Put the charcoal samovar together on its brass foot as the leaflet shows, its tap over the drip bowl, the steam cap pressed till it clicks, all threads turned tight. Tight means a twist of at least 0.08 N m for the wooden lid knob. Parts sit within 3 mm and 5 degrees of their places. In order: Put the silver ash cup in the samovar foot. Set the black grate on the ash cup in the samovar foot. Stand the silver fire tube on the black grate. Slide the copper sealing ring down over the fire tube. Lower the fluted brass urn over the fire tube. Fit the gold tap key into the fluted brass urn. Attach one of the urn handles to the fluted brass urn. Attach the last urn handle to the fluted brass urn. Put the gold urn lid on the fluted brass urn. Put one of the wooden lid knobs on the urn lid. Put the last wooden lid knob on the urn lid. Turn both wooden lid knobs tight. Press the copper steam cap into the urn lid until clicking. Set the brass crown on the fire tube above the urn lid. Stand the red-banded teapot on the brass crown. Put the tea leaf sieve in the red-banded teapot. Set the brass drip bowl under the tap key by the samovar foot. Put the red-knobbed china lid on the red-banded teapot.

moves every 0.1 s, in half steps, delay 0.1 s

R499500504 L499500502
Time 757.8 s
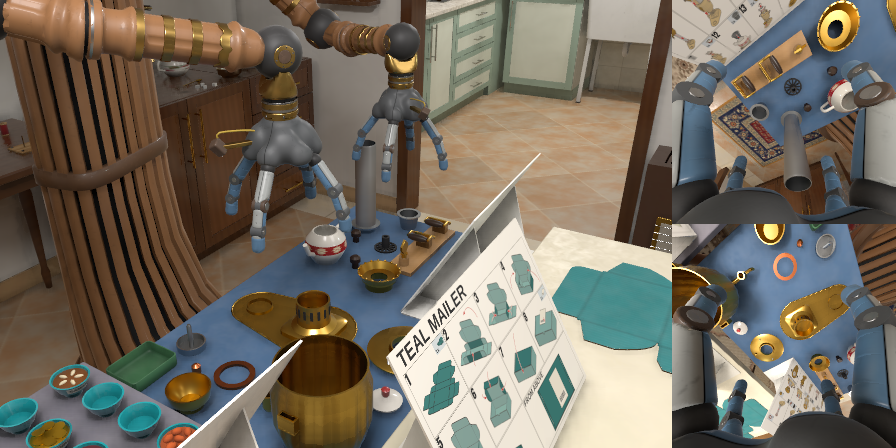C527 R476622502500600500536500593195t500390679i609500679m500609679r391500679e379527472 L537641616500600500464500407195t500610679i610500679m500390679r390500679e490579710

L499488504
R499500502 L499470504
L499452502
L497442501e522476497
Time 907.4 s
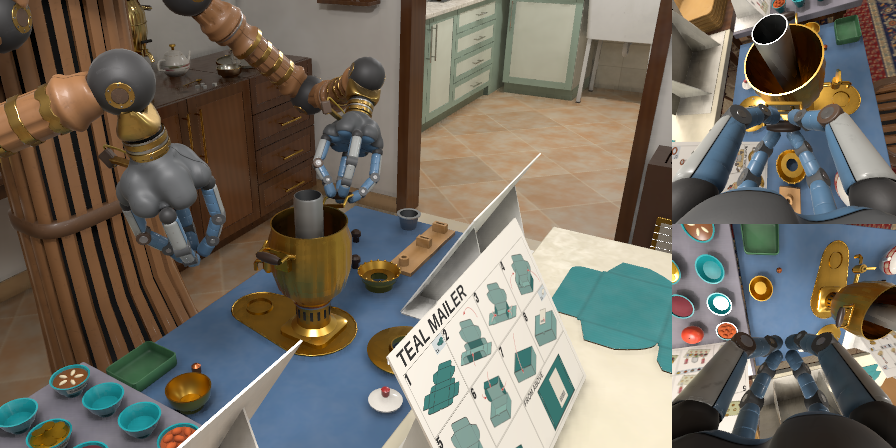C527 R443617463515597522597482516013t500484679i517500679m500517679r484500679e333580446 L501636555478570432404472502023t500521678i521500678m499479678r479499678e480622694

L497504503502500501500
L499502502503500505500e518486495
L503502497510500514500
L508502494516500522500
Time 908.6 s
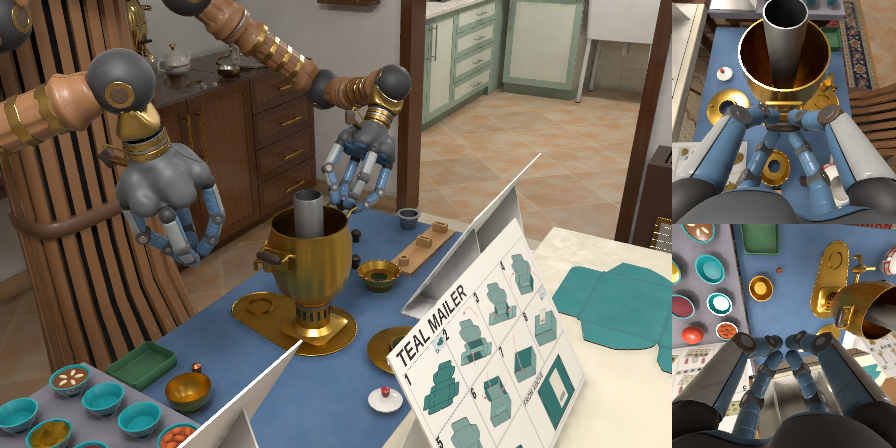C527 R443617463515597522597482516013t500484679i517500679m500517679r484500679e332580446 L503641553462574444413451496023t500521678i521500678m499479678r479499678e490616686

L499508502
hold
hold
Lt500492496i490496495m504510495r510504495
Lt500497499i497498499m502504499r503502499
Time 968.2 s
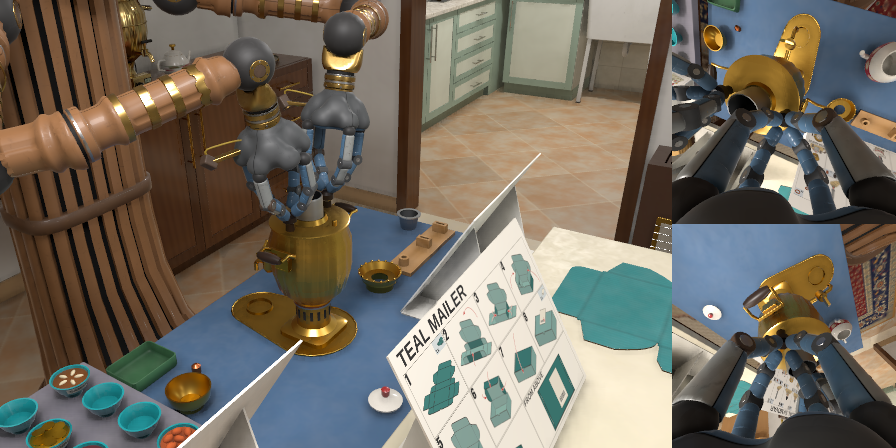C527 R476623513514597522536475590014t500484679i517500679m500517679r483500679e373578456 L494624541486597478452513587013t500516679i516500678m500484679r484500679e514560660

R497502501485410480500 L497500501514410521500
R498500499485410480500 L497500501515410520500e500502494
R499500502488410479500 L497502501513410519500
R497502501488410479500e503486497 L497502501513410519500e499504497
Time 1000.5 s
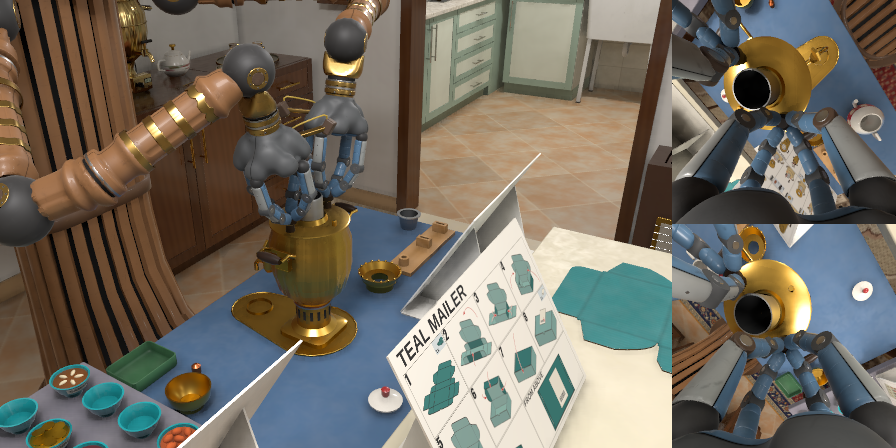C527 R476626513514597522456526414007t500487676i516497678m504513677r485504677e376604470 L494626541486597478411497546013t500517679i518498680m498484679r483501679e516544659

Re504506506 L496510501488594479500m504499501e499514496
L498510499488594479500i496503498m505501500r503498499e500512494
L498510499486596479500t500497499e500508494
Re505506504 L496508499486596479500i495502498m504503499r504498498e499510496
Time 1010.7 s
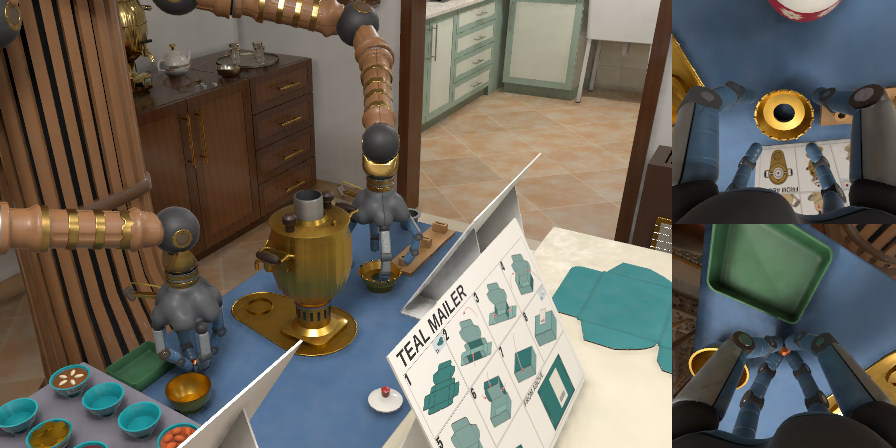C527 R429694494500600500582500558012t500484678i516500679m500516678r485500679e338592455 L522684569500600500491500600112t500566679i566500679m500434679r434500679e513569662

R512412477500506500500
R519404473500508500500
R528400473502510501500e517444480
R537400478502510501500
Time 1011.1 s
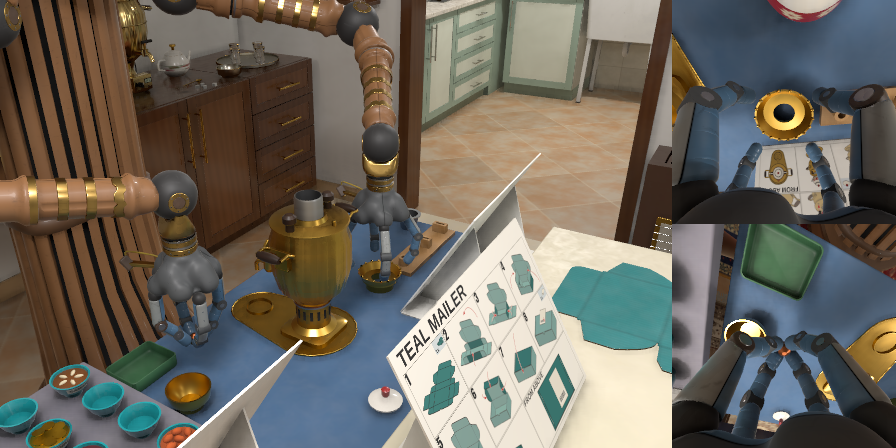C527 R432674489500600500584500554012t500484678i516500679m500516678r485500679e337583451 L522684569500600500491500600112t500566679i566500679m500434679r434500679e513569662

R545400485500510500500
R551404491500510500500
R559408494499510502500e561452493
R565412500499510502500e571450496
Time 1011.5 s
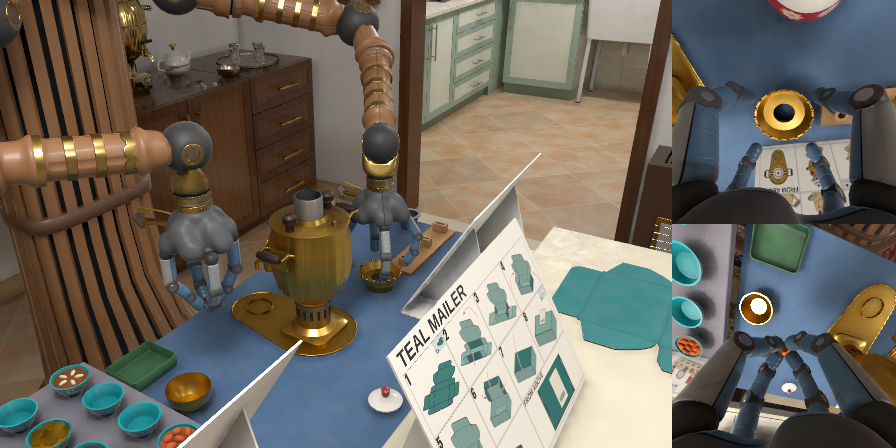C527 R442653486500600500588499547012t500484678i516500679m500516678r485500679e343573448 L522684569500600500491500600112t500566679i566500679m500434679r434500679e513568662

R569416508500510500500e575456501
R575422516500510500500e580458505
R577426521500510500500
R581432529500512500500
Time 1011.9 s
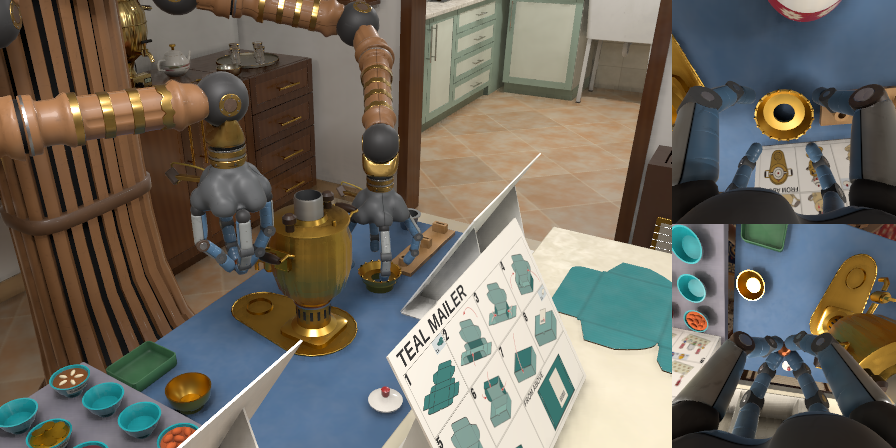C527 R458634488500600500591500540012t500484678i516500679m500516678r485500679e359563448 L522684569500600500491500600112t500566679i566500679m500434679r434500679e513568662

R582438537500512500500
R584448544499512497500e595468531
R586458553499512497500e597472538
R583468561499512497500e597480544
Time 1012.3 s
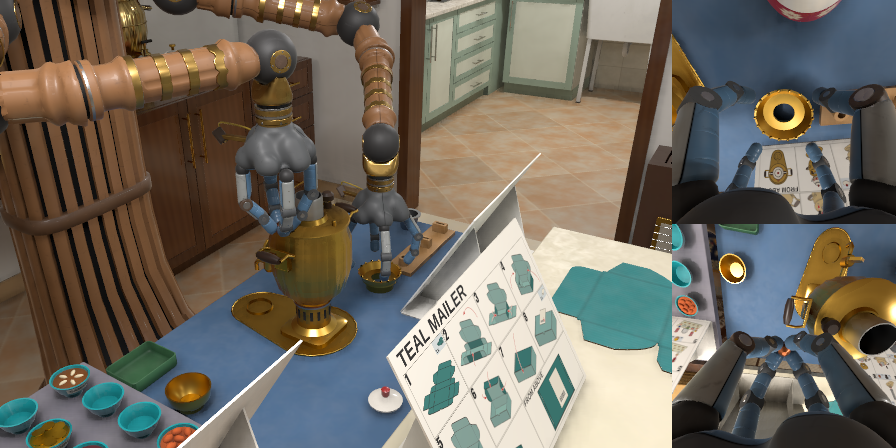C527 R477621496500600500595500532012t500484678i516500679m500516678r485500679e378556453 L522684569500600500491500600112t500566679i566500679m500434679r434500679e513568662

R578482570500512500500e593488549
R568496577501514498500r515499492e586494551
R553506576499512497500
R533512559499508497500 L497500501
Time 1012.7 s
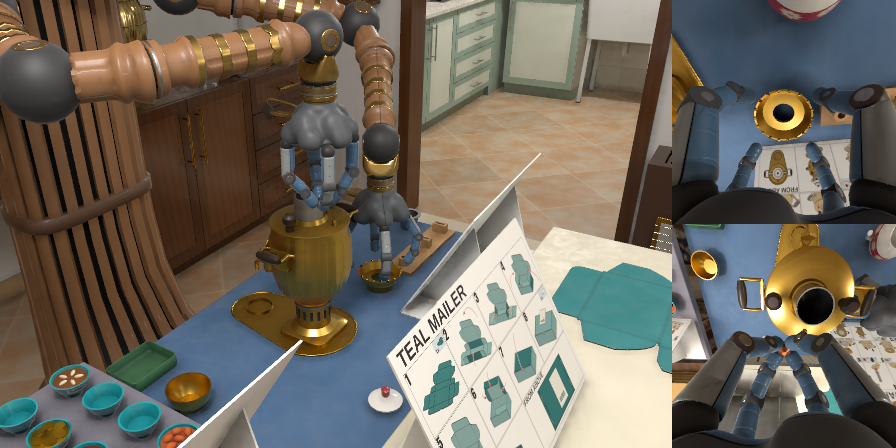C527 R493618512499600500598501522012t500484678i516500679m500516678r485500679e398552464 L522684569500600500491500600112t500566679i566500679m500434679r434500679e513568662

R517512539501506498500
R505508518501504498500
R498504506
hold
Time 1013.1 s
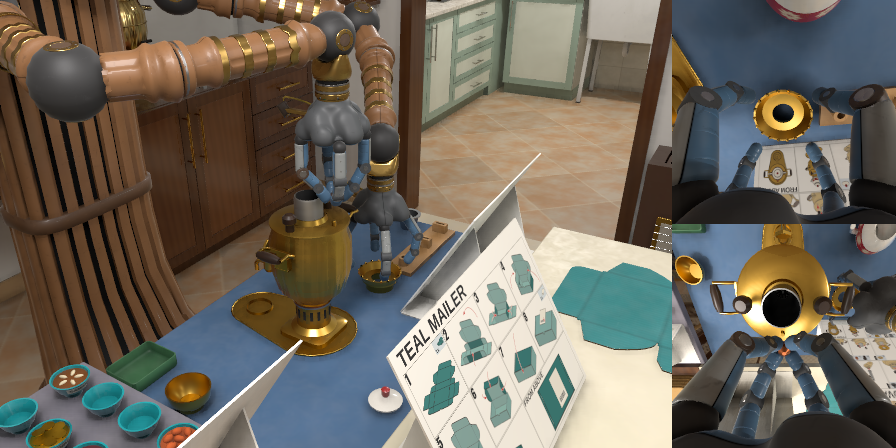C527 R498620519500600500598500518012t500484678i516500679m500516678r485500679e406554469 L522684569500600500491500600112t500566679i566500679m500434679r434500679e513568663

hold
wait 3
R496500499
hold
hold
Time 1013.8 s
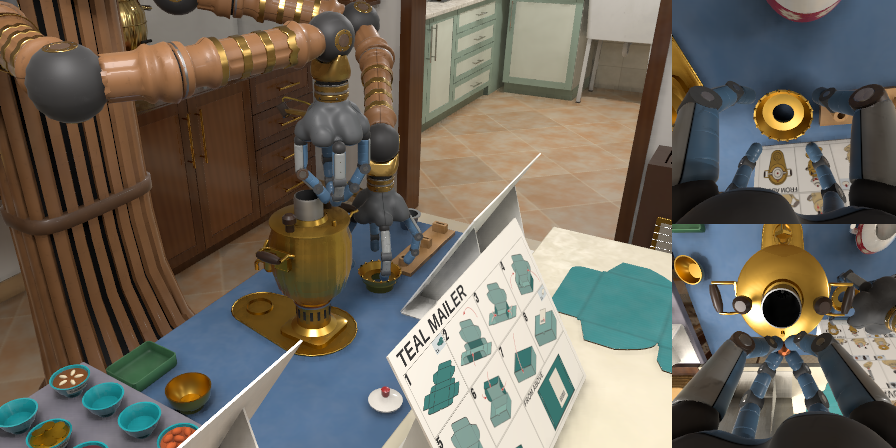C527 R497620519500600500598500518012t500484678i516500679m500516678r485500679e405554469 L522684569500600500490500600112t500566679i566500679m500434679r434500679e513568663

hold
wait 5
R499512497506500506500
R499526496512500514500
R502534494514500521500
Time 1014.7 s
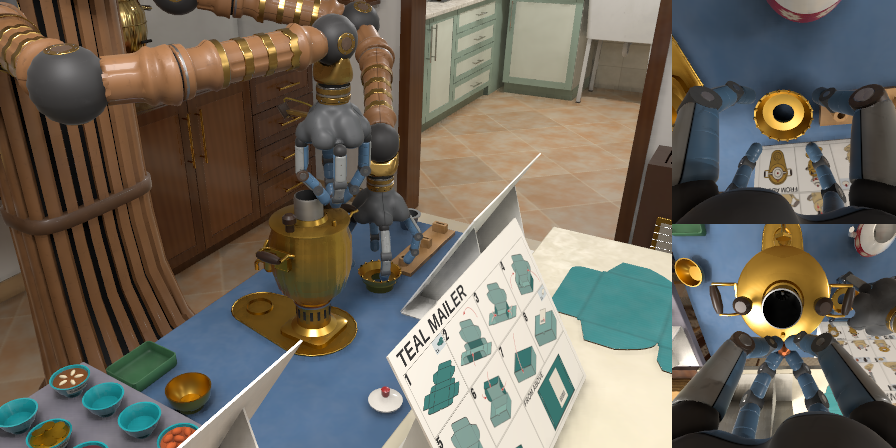C527 R497622519496600503598503519012t500484678i516500679m500516678r485500679e406555469 L522684569500600500491500600112t500566679i566500679m500434679r434500679e513568663

R504536493516500522500e536518533
R501530496513500519500e529514528
R499520497509500511500e521506519
R498512499503500505500e513504513
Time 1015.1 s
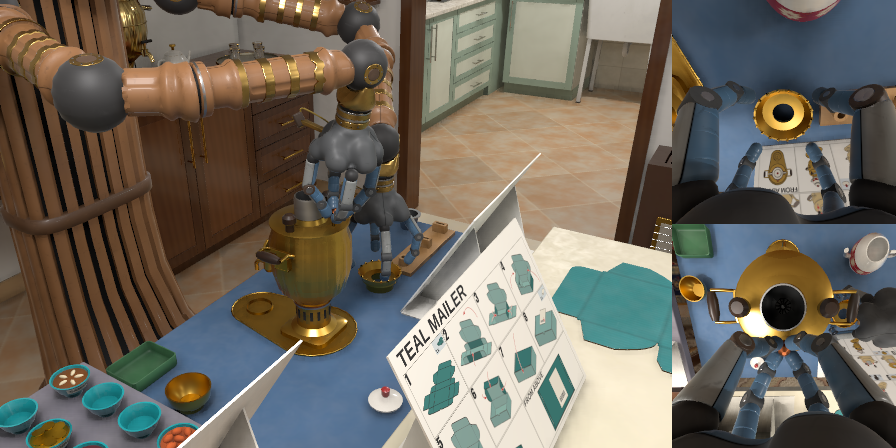C527 R498629518481597514597516520012t500484678i516500679m500516678r484500679e411559474 L522684569500600500491500600112t500566679i566500679m500434679r434500679e513568663

R498508499t500509496i484499491r516499491
R496506501499500497500
R496504501497500495500
R493502502492500487500
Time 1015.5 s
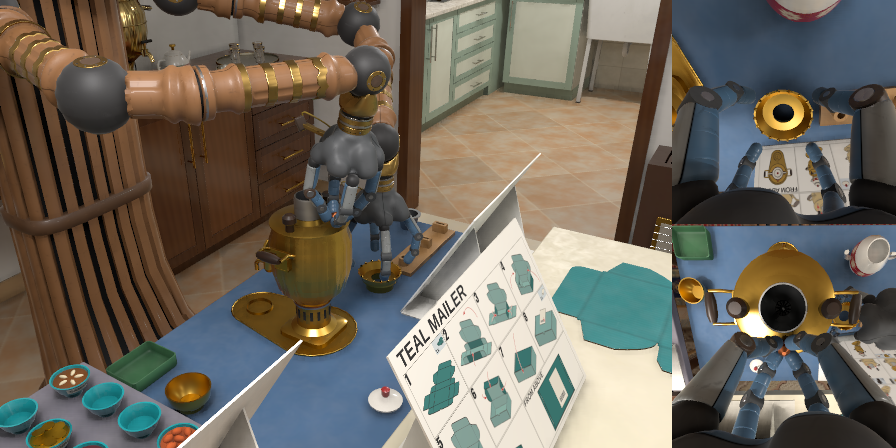C527 R498630518481597514597516519012t500484679i516500679m500516678r484500679e412560475 L522684569500600500491500600112t500566679i566500679m500434679r434500679e513568663

R491502503487500481500
R491502503486500479500
R493502502486500479500
R495502503492500487500
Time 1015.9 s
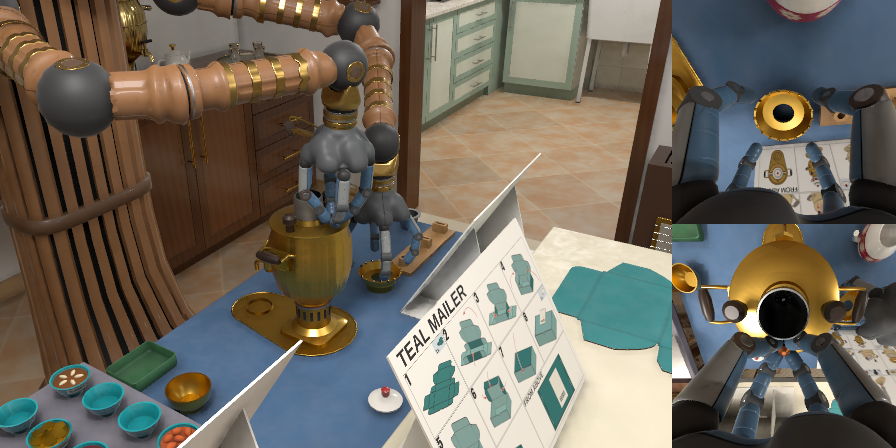C527 R497631518494600504598505519012t500484679i516500679m500516678r484500679e407560471 L522684569500600500491500600112t500566679i566500679m500434679r434500679e513568663

hold
hold
hold
R496504501499500497500
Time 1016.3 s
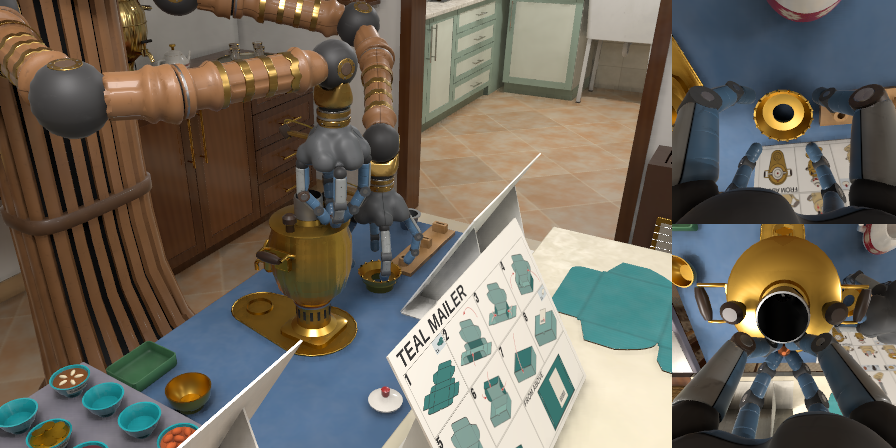C527 R497631519498600502598501518012t500484679i516500679m500516678r484500679e405560470 L522684569500600500491500600112t500566679i566500679m500434679r434500679e513568663

R496508501497500495500t500507496i488500494m499491495r512500493
R496506501497500495500t500502499i496500498m500497499r504500498
Rt500499500i501500500m500501500r499500500
Rt500499500i501500500m500501500r499500500
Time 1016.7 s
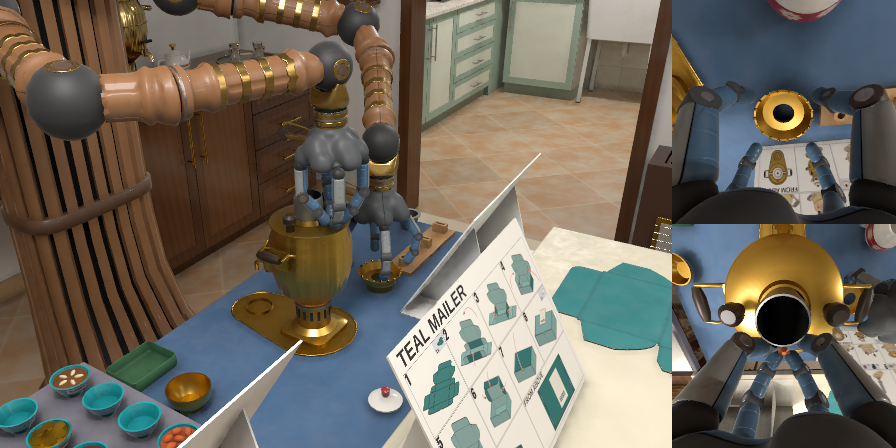C527 R497632519501600500598499518013t500484679i516500679m500517678r484500679e404561469 L522684569500600500491500600112t500566679i566500679m500434679r434500679e513568663

Rt500498500i502500500m500502500r498500500
Rt500498500i502500500m500502500r498500500
Rt500497500i503500500m500503500r497500500
Rm500501500r497500500
Ri501500500
Rm500499500r499500500
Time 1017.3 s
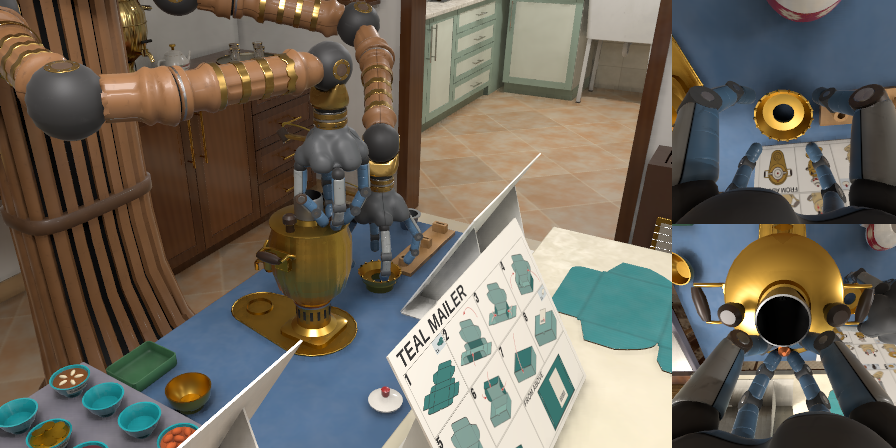C527 R497632519501600500598499518020t500480679i520500679m500520678r481500679e404561469 L522684569500600500491500600112t500566679i566500679m500434679r434500679e513568663

hold
R498488499m499500500
R498474499m500501500e508478502
R497472501499500502500
R497478501
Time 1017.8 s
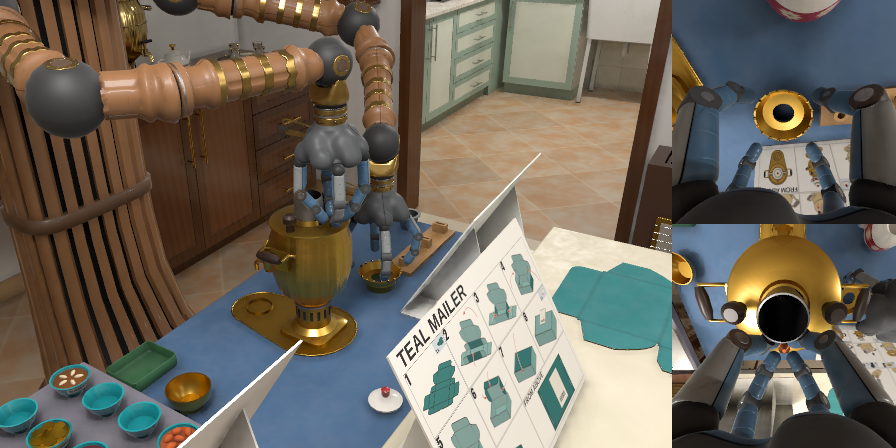C527 R497629519501600500598499518020t500480679i520500679m500519678r480500679e404559469 L522684569500600500491500600112t500566679i566500679m500434679r434500679e513568663

R497490501i501500500
hold
hold
Rt500505500i494500500m500496501r505500500
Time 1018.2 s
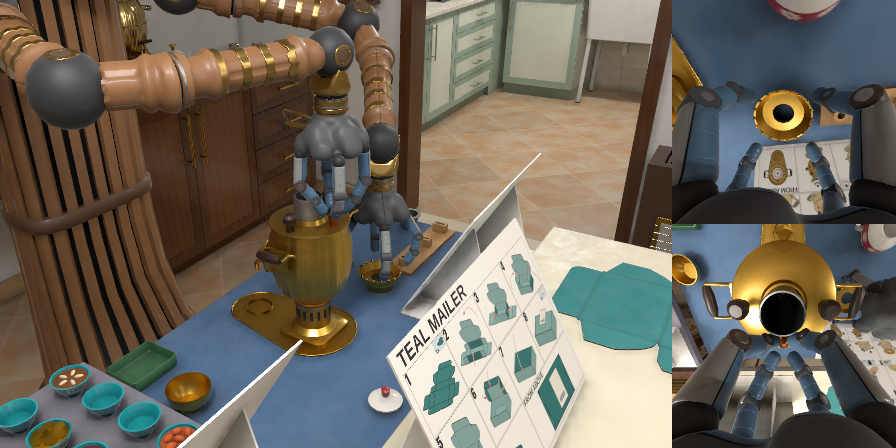C527 R497626519500600500598500518021t500480679i521500679m500520678r480500679e405557469 L522684569500600500491500600112t500566679i566500679m500434679r434500679e513568663

Ri494500500
Rt500505500m500495500r506500500
Rt500505499i494500499m500494499r506500499
Rt500505500i494500500m500494500r506500500
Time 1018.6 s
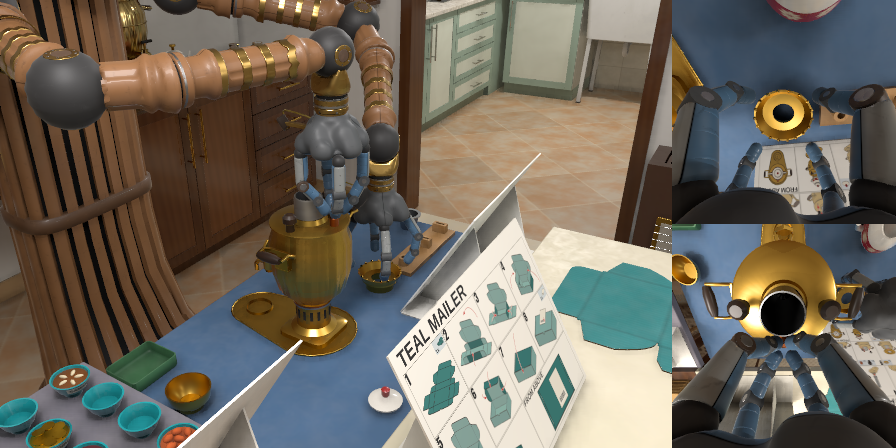C527 R497626519500600500598500518012t500485679i516500679m500516679r484500679e405557469 L522684569500600500491500600112t500566679i566500679m500434679r434500679e513568663

Rt500505500i494500500m500495500r506500500
Rt500504501i494500500m500494500r506500500
Rt500506500i493500499m500493499r507500499
Rt500504498i494500497m500494497r506500497
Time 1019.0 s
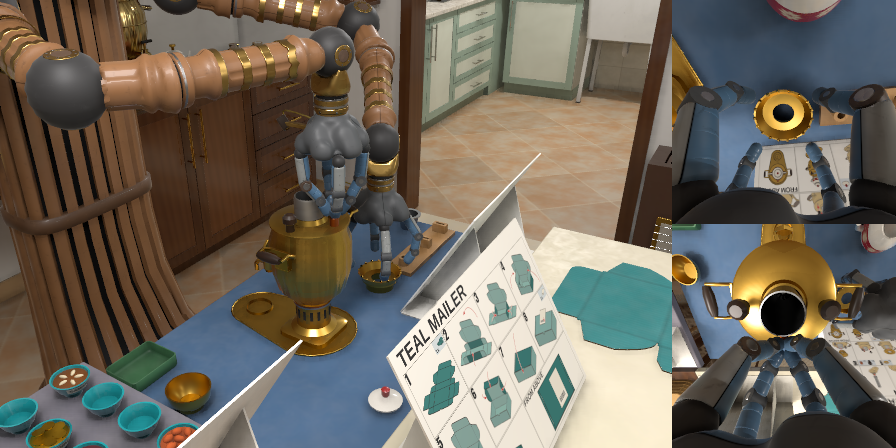C527 R497626519500600500598500518005t500488680i512500681m500512681r488500681e405557469 L522684569500600500491500600112t500566679i566500679m500434679r434500679e513568663

Rt500507496i490500495m500491495r510500495
Rt500507496i490500495m500490495r510500495
Ri490500495r510500495
Rt500507497
R496504501i490500495
R496508501
R498512499i491501495r509501495
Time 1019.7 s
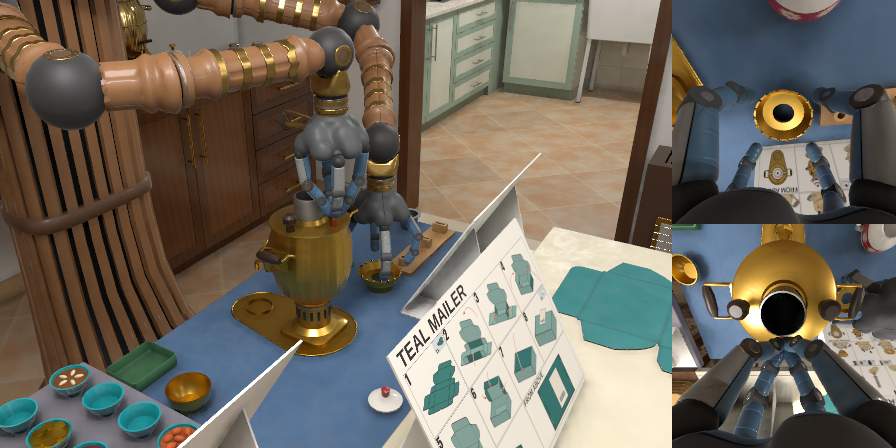C527 R497626519500600500598500518002t500489681i511500681m500511681r489500681e405557469 L522684569500600500491500600112t500566679i566500679m500434679r434500679e513568663

R498514499t500506496m501491495
R497514501
R496516501t500508495i487500494m501488493r513500494
R496518499
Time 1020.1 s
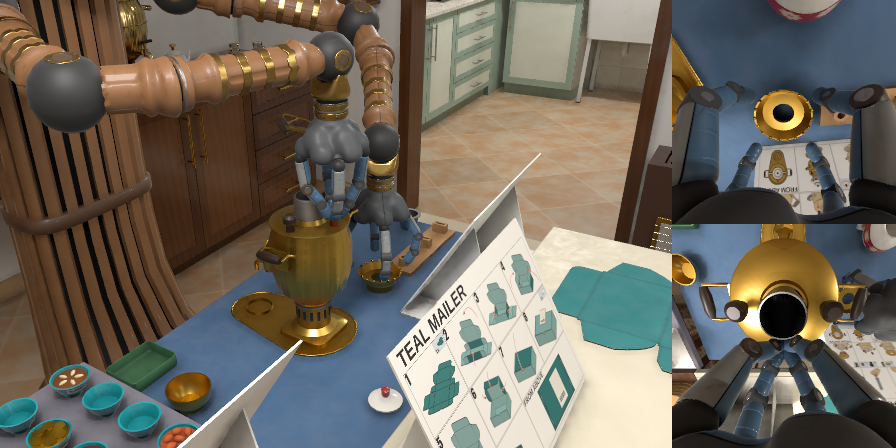C527 R497628519500600500598500518002t500489680i511500681m500511681r489500681e405558469 L522684569500600500491500600112t500566679i566500679m500434679r434500679e513568663

Rm500488494
Rt500509496m500487494r513500494
Ri487500493
hold
R497504501r513500493 L498510499
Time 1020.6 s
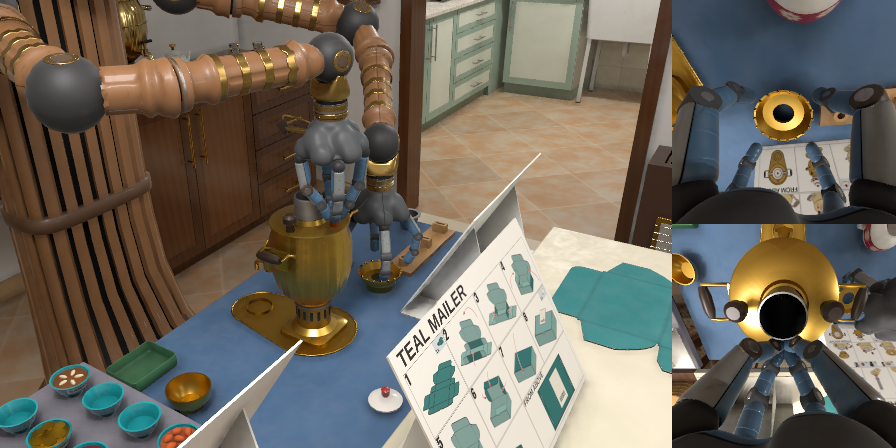C527 R497628519500600500598500518002t500489680i511500681m500511681r490500681e405558469 L522684569500600500491500600112t500566679i566500679m500434679r434500679e513568662

R497482501 L499530497
R495460496499500497500t500506497i493500496m500493496r507500496e499474496 L499544497
R489444490497500495500t500502499i498500498m500497498r502500498e493464489 L498548499
R471440478496500492500t500497499i503500498m500502498r497500498e476462477 L497544501
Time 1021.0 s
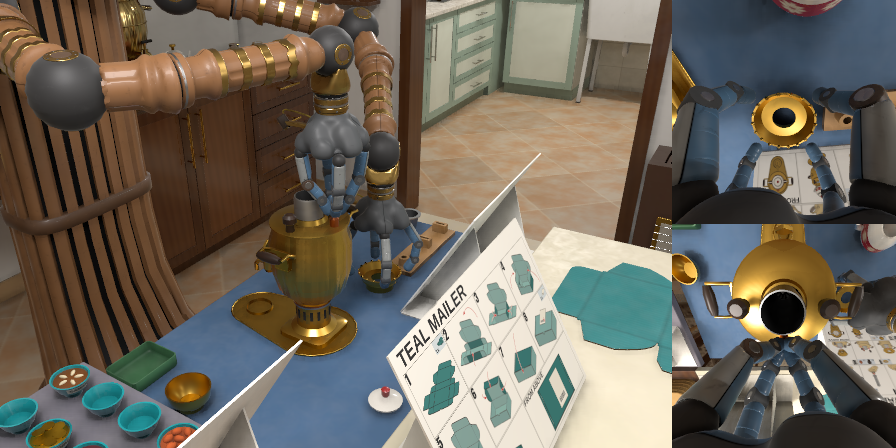C527 R497624518501600500598499518002t500489681i511500681m500511681r490500682e405556468 L522690569499600500491500600112t500566679i566500679m500434679r434500679e512572661

R452442461493500489500t500491499i507500498m500507498r492500498 L496536501
R433456447492500487500t500487499i513500499m500513499r486500499 L498520499t500494500i494500500m500506500r506500500
R420480442491500489500t500484499i516500499m500516499r484500499 L496508499t500488500i488500500m500511500r511500500
R414506442493500489500t500483500i518500500m500518500r482500500e406500453 L498502499t500488500i488500500m500512500r512500500
